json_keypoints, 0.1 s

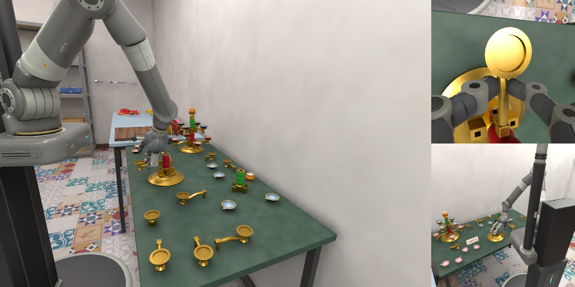R 385 154 93, -28 34 -90, -20 90 39, 5, tips 0 -16 175, 30 95 176, 0 13 177, -30 94 176. Base. Camera 493 -761 455, 20 94 -28, 98 -19 5
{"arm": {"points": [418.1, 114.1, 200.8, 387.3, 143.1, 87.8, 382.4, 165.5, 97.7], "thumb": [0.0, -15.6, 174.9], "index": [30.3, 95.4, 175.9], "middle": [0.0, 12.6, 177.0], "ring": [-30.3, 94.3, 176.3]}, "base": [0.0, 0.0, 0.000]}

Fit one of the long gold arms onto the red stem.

{"arm": {"points": [416.3, 118.6, 197.8, 385.9, 146.9, 84.8, 380.9, 164.7, 92.3], "thumb": [0.0, 7.7, 163.3], "index": [30.3, 95.2, 175.9], "middle": [0.0, -22.1, 156.7], "ring": [-30.3, 94.2, 176.3]}}
